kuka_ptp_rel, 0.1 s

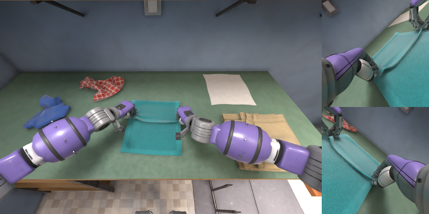R joints 52 43 -75 108 -3 -53 72, 470 -94 29, 23 6 -97, 95 21 24, 0, tips 14 41 124, 20 55 126, 4 55 125, -13 49 122. L joints 41 45 -52 99 22 -33 31, 500 146 29, 22 -10 -97, -87 42 -24, 0, tips 16 -45 121, 20 -58 126, 5 -58 125, -12 -51 122. Torso joints 495. Base. Head 0 52. Camera 125 0 581, 61 0 -79, 0 -100 0

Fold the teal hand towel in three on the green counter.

R: PTP_REL {A1 0.62, A2 0.16, A3 -0.11, A4 0.28, A5 1.88, A6 -0.54, A7 -0.79}
R: SET_thumb({thumb_x -0.5, thumb_y -7.6, thumb_z 2.0})
R: SET_index({index_x 0.6, index_y 5.0, index_z 1.0})
R: SET_middle({middle_x -0.5, middle_y 2.5, middle_z 0.5})
R: SET_ring({ring_x 0.0, ring_y 3.0, ring_z 0.0})
L: PTP_REL {A1 0.64, A2 0.10, A3 -0.29, A4 0.35, A5 1.05, A6 -1.54, A7 -0.16}
L: SET_thumb({thumb_x -1.8, thumb_y 14.6, thumb_z 7.1})
L: SET_index({index_x 0.5, index_y -10.0, index_z 4.2})
L: SET_middle({middle_x -0.2, middle_y -5.5, middle_z 2.5})
L: SET_ring({ring_x 0.0, ring_y -3.2, ring_z 0.0})
